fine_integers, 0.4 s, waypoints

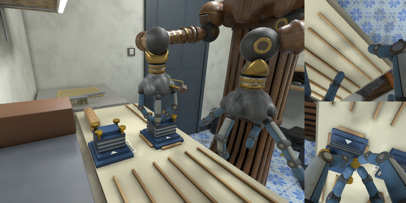R 660 147 129, -8 -9 -99, 91 -41 -4, 23, tips 0 -22 176, 22 0 177, -1 21 177, -20 0 176. L 531 409 115, 0 0 -100, -100 -6 0, 88, tips 0 54 179, 146 0 158, 0 -54 179, -146 0 157. Camera 951 688 391, -42 -85 -31, -90 44 2
66033,14710,12869,26116,16838,-1757,2265,0,-2155,17637,2238,-14,17703,-71,2069,17715,-2015,-22,17643,53077,40894,11496,22823,-21541,54,8831,0,5392,17861,14586,5,15751,18,-5400,17863,-14570,6,15724

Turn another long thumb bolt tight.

66049,14686,12469,22002,22305,-1863,2236,0,-2062,17590,1915,-18,17566,14,1697,17557,-1814,-21,17577,53156,40823,11483,22803,-21514,71,8812,0,5361,17868,14642,6,15708,18,-5365,17884,-14555,6,15793
